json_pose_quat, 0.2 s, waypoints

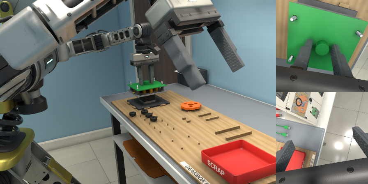R 470 -514 289, 37 -41 -83, -74 -67 0, 110. L 436 228 104, 0 0 -100, -96 -29 0, 36. Base. Camera 328 -906 378, 6 96 -27, 99 -9 -8
{"right": {"position": [0.470, -0.514, 0.289], "rotation": [0.118, 0.875, -0.389, 0.265], "gripper": 0.110}, "left": {"position": [0.436, 0.228, 0.104], "rotation": [0.001, 0.803, -0.597, -0.001], "gripper": 0.036}, "base": [0.000, 0.000, 0.000]}

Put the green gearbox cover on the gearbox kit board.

{"right": {"rotation": [0.117, 0.875, -0.388, 0.264]}, "left": {"position": [0.436, 0.228, 0.107], "gripper": 0.000}}
